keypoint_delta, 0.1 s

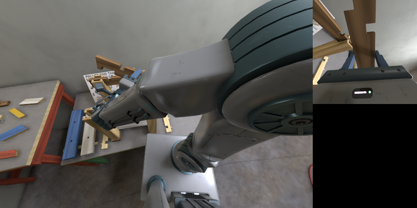R -83 334 348, 31 18 94, 28 -95 9, 59. Base. Camera 819, 0 85 53, 100 0 0

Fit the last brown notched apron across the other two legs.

R477514452485481510467497509 B500500500
